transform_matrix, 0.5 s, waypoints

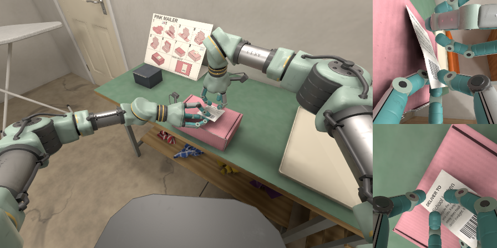R 633 -76 117, 17 -10 -98, -85 48 -20, 30, tips 0 -23 146, 20 12 147, -20 12 146. L 560 -36 101, 18 -96 -23, 30 -17 94, 0, tips 0 12 146, 4 0 146, -6 -2 146. Base. Head 4 46. Camera 107 6 534, 69 5 -72, 7 -100 0
right matrix: -0.489 -0.855 0.174 0.633 -0.872 0.478 -0.104 -0.076 0.006 -0.203 -0.979 0.117; gripper: 0.030; thumb: 0.000 -0.023 0.146; index: 0.020 0.012 0.147; middle: -0.020 0.012 0.146
left matrix: 0.936 0.301 0.184 0.560 0.243 -0.169 -0.955 -0.036 -0.257 0.938 -0.231 0.101; gripper: 0.000; thumb: 0.000 0.012 0.146; index: 0.004 0.000 0.146; middle: -0.006 -0.002 0.146
base: 0.000 0.000 0.000
head: 0.069 0.802

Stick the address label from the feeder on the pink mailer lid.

right matrix: -0.489 -0.855 0.174 0.631 -0.872 0.478 -0.104 -0.075 0.006 -0.202 -0.979 0.091; index: 0.020 0.011 0.147; middle: -0.021 0.011 0.146
left matrix: 0.936 0.301 0.184 0.560 0.243 -0.169 -0.955 -0.038 -0.256 0.938 -0.231 0.102; thumb: 0.000 0.004 0.141; index: -0.009 0.006 0.137; middle: 0.007 0.004 0.137
head: 0.068 0.802
